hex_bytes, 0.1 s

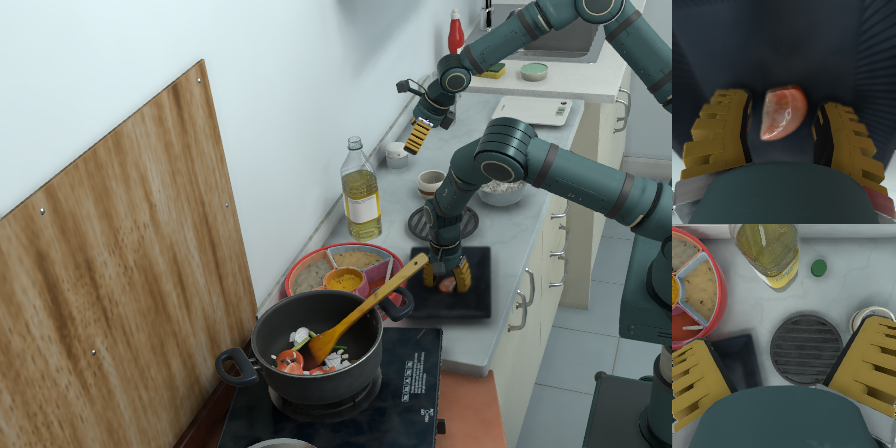R 73 947 1782, -51 85 11, 22 0 98, 87. L 117 1196 1539, 0 100 0, -91 0 42, 51. Camera 1212, -6 55 84, 99 12 0

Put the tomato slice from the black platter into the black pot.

80080080080080080000A800800800800800800889
